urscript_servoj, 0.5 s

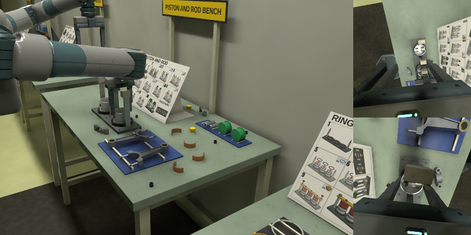R joints 78 -12 -93 68 79 -85 -11, 564 212 79, 0 0 -100, -100 -3 0, 76. L joints 94 65 -73 116 101 -107 145, 501 380 329, 0 0 -100, 100 3 0, 100. Torso joints 796. Base. Camera 54 -1071 604, 50 78 -38, 85 -53 1
servoj([1.3664, -0.2145, -1.6283, 1.1784, 1.3861, -1.4797, -0.1903]) # right
rq_move(104) # right
servoj([1.6341, 1.1337, -1.2739, 2.0329, 1.7571, -1.8722, 2.5305]) # left
rq_move(56) # left
set_torso([0.796])
set_base([0.000, 0.000, 0.0000])

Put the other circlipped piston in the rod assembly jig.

servoj([1.3637, -0.2132, -1.6287, 1.1798, 1.3849, -1.4775, -0.1895]) # right
rq_move(66) # right
set_base([0.000, 0.000, -0.0003])
